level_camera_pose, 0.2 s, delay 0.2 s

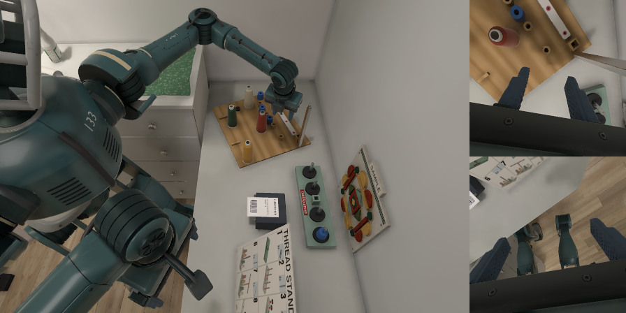R -123 484 104, 0 100 0, -41 0 -91, 110. L 146 671 646, 12 97 20, 87 0 -50, 49. Base. Camera 858, -3 82 57, 100 4 0
R469621276500600500459500409110 L536668411512597520587500450049 B500500500

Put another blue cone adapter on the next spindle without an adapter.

L530673436501598520600500493049
